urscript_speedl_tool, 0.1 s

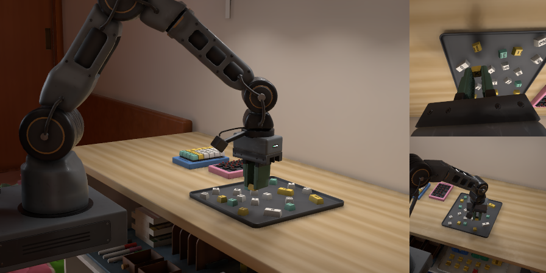R 116 334 1126, 0 100 0, -69 0 72, 17. Base. Camera 407, 0 21 98, 100 -2 0

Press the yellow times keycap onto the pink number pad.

speedl(in_tool([-0.164, 0.115, 0.001, 0.02, 0.00, -1.89]), a=5)
rq_move(218)
set_base([0.000, 0.000, 0.00])
